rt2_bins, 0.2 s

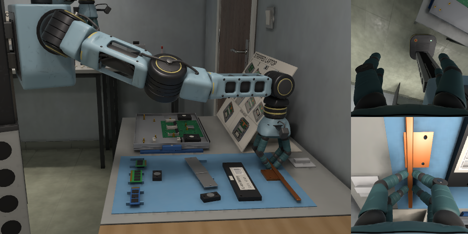R 563 -464 15, 0 0 -100, -93 37 0, 5, tips 19 -9 130, 19 12 131, -19 12 131, -19 -9 130. L 238 223 307, 0 0 -100, 0 -100 0, 112, tips 19 66 131, 19 -66 131, -19 -66 131, -19 66 131. Base. Camera -106 -1209 427, 43 86 -28, 90 -44 0

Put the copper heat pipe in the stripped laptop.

0 128 128 129 128 128 128 255 128 128 128 128 128 128 128 128 128 128 128 128 128 128 128 128 128 128 0 128 128 128 128 128 128 128 128 128 128 128 128 128 128 128
